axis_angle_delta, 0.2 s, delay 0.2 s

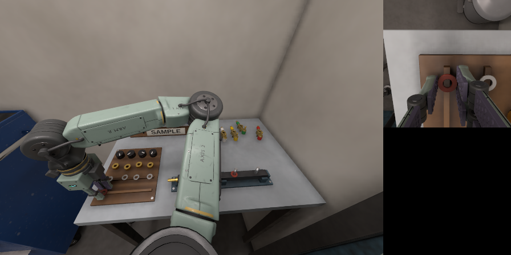R 516 207 24, 0 0 -100, 97 -23 0, 23. Base. Camera 237 -26 468, 73 -23 -64, -30 -95 0

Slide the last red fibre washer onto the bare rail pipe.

position: 0.0 -0.4 1.9; gripper: 2.1
base: 0.0 0.0 0.0
